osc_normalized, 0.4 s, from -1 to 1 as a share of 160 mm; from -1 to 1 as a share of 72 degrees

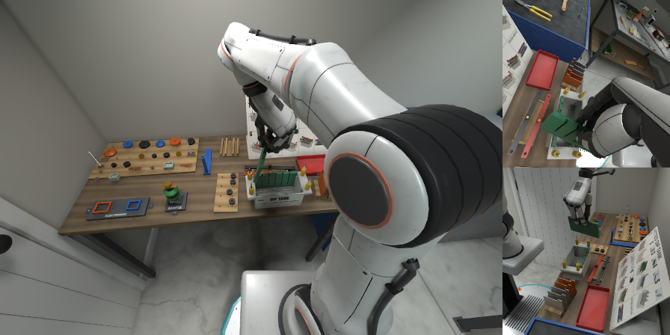R 506 105 276, 5 20 -98, -28 -94 -21, 5, tips 21 51 176, 35 75 178, 9 78 178, -14 61 79, -31 59 72. Base. Camera 20 158 710, 66 0 -75, 1 -100 0

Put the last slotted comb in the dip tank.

[-0.179, -0.200, 0.069, 0.002, 0.006, -0.444, 1.00, 0.000, 0.000, 0.000, 0.000, 0.000, 0.000, 0.000, 0.000, 0.000, 0.000, 0.000, 0.000, 0.000, 0.000, 0.000, 0.000, 0.000, 0.000]
